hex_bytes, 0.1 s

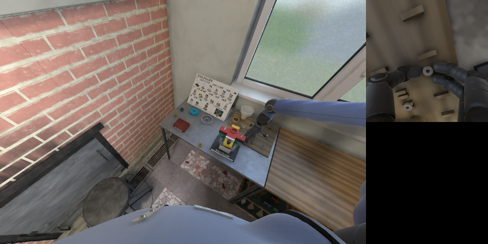R 532 879 550, 0 100 0, -87 0 -49, 23, tips 0 -24 159, 15 23 160, -15 22 160. Base. Head 2 50. Camera 1670, 0 77 64, 100 1 0

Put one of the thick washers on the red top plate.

800800800800800800D8A800800800800800800800800800800800800800800
